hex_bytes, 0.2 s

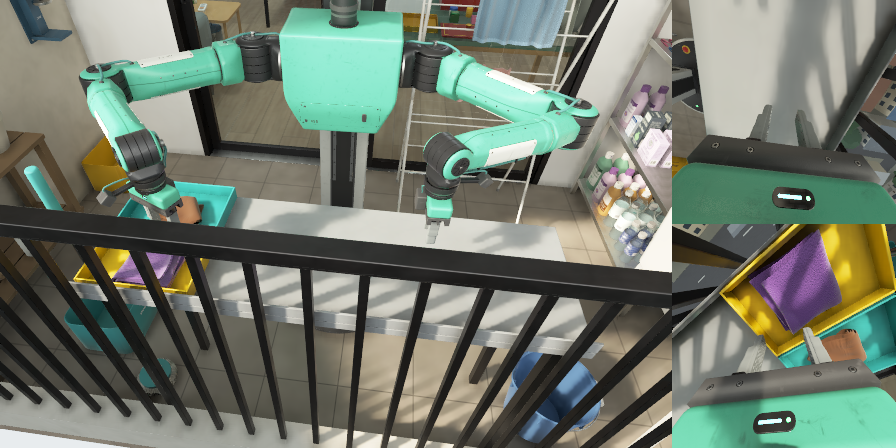R -379 704 693, 1 100 -2, -85 1 53, 56. L 220 697 678, 0 100 0, -9 0 -100, 35. Base. Camera 829, 1 71 71, 100 -1 0

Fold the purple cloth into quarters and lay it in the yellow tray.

7258EF68880E7FBAF57E17FE7FC7FD800800800AE1800800800
